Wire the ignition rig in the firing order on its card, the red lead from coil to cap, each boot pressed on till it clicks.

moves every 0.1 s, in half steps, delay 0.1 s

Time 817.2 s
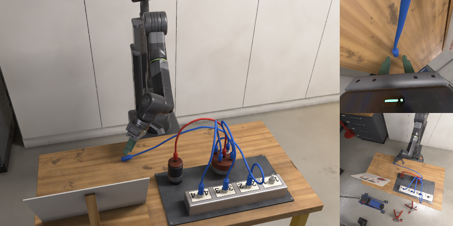C537 R455755520456586475474461412034e484654610

R499526490
R501516496
hold
hold
hold
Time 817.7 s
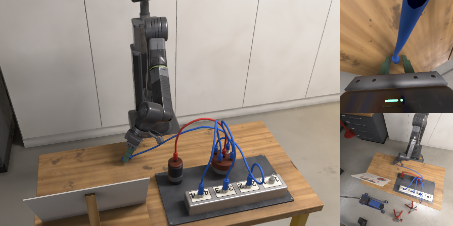C537 R455761517457588481477469408034e485656602

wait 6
R503498501
hold
R501500502
hold
R500500500500500500466
R500498500
hold
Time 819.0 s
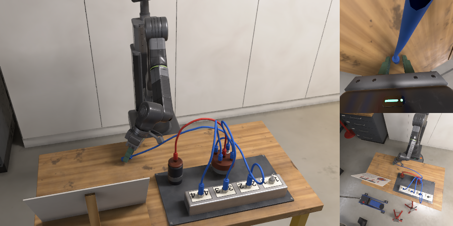C537 R455761517457588482477469408031e485656602

hold
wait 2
R501496502
R503480501
R509462503497502499500
R541452510490506495500
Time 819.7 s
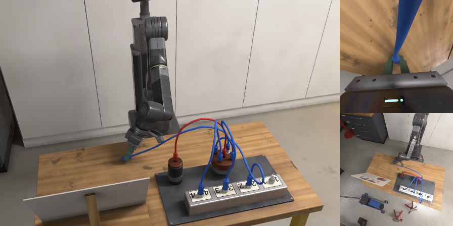C537 R455759517457588481477469408018e485655603

R576452515480508492500
R603462519477510488500
R612472520476512485500
R616480521475514483500
R616484521477512482500
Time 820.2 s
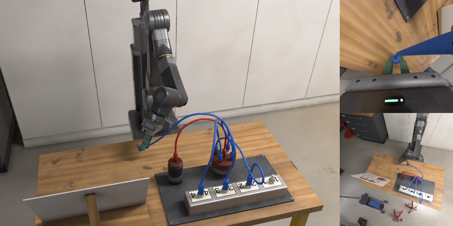C537 R479748521463587468465455418018e485653620

R618488520479512482500
R619488518479514480500
R619486516480514477500
R620484514482512476500
R621484511484512478500
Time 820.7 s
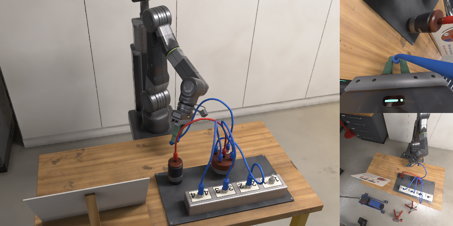C537 R507744526472585456449448432018e485653623

R621486509486514477500
R621484503486514475500
R621484496487514473500
R620482488489514472500
R618480481491514471500
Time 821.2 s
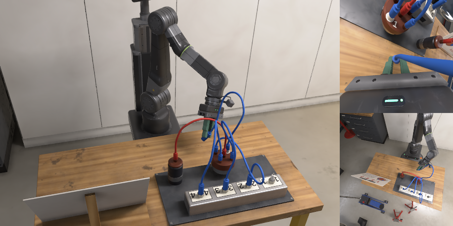C537 R540740528484583447430453447018e493653619

R613480467491514471500
R609478454491514471500
R600478438493514471500
R589476425495512470500
R576474410495512472500
